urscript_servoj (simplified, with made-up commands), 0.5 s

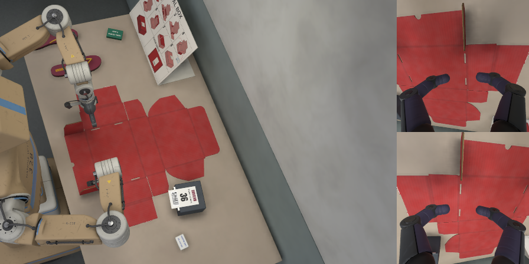R joints 104 25 -103 115 -70 3 89, 361 -142 113, 7 15 -99, -2 99 15, 46, tips 0 -31 130, 0 31 131. L joints 106 24 -105 117 -68 3 93, 354 139 114, 7 -14 -99, 0 99 -14, 46, tips 0 32 130, 0 -31 130. Torso joints 468. Base. Camera 234 -587 1760, 29 30 -91, 93 -32 19
right: servoj([1.8126, 0.4433, -1.7981, 2.0084, -1.2175, 0.0470, 1.5516])
right: rq_move(162)
right: set_thumb([0.000, -0.031, 0.130])
right: set_index([0.000, 0.031, 0.131])
left: servoj([1.8442, 0.4243, -1.8321, 2.0397, -1.1904, 0.0490, 1.6159])
left: rq_move(162)
left: set_thumb([0.000, 0.032, 0.130])
left: set_index([0.000, -0.031, 0.130])
set_torso([0.468])
set_base([0.000, 0.000, 0.0000])

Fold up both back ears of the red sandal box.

right: servoj([1.7646, 0.4175, -1.9189, 1.6038, -1.1262, 0.0772, 1.1852])
right: rq_move(161)
right: set_thumb([0.000, -0.032, 0.131])
left: servoj([1.7722, 0.3889, -1.9340, 1.5388, -1.1178, 0.1043, 1.1666])
left: rq_move(161)
left: set_index([0.000, -0.032, 0.131])
set_torso([0.467])
